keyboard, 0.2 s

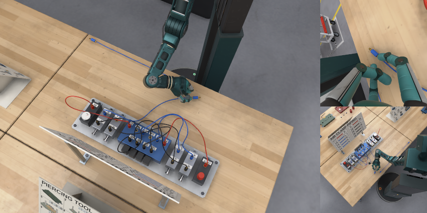R 182 1189 658, 61 79 5, -79 61 -2, 30, tips 0 30 107, 18 10 152, -17 10 152. Base. Camera 1233, 2 90 44, 100 -2 0

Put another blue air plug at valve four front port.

> d3 f3 l1 x1
